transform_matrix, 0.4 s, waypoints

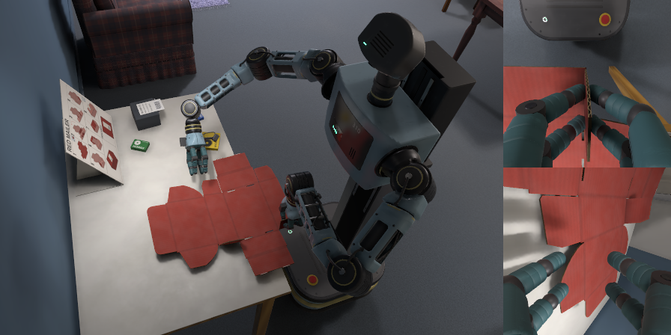R 514 -235 714, 12 81 -57, -11 58 80, 40, tips 19 -29 131, 19 28 131, -19 28 131, -19 -28 131. L 272 49 688, 0 0 -100, 1 100 0, 0, tips 18 6 130, 19 -7 131, -19 -7 131, -19 6 131. Base. Camera 679 622 1839, -25 -57 -79, -94 34 5
right matrix: -0.986 -0.113 0.123 0.514 0.034 0.584 0.811 -0.235 -0.163 0.804 -0.572 0.714; gripper: 0.040; thumb: 0.019 -0.029 0.131; index: 0.019 0.028 0.131; middle: -0.019 0.028 0.131; ring: -0.019 -0.028 0.131
left matrix: -1.000 0.008 0.002 0.272 0.008 1.000 0.001 0.049 -0.002 0.001 -1.000 0.688; gripper: 0.000; thumb: 0.018 0.006 0.130; index: 0.019 -0.007 0.131; middle: -0.019 -0.007 0.131; ring: -0.019 0.006 0.131
base: 0.000 0.000 0.000

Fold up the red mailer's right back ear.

right matrix: -0.986 -0.112 0.122 0.514 0.034 0.583 0.812 -0.236 -0.162 0.805 -0.571 0.676; gripper: 0.041; ring: -0.019 -0.029 0.131
left matrix: -1.000 0.001 0.002 0.271 0.001 1.000 0.001 0.050 -0.002 0.001 -1.000 0.687; thumb: 0.018 -0.009 0.123; index: 0.019 0.016 0.117; middle: -0.019 0.015 0.117; ring: -0.019 -0.016 0.117
